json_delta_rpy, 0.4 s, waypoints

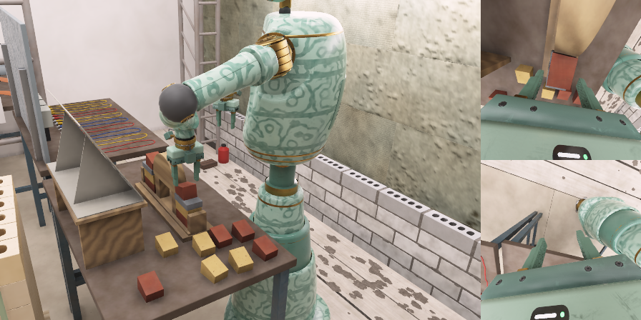R 296 -332 181, -1 0 -100, -96 27 1, 59. L 297 230 180, 1 -1 -100, -71 -70 0, 65. Base. Camera -108 1388 800, 17 -90 -41, -98 -20 2

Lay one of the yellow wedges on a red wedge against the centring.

{"right": {"position": {"x": -0.1, "y": 0.1, "z": 0.1}}, "left": {"position": {"x": -13.8, "y": 56.3, "z": 12.4}, "rotation": {"roll": -3.9, "pitch": -3.7, "yaw": 0.1}, "grip": 0.62}, "base": {"forward": 0.0, "left": 0.1, "turn_left": 0.0}}
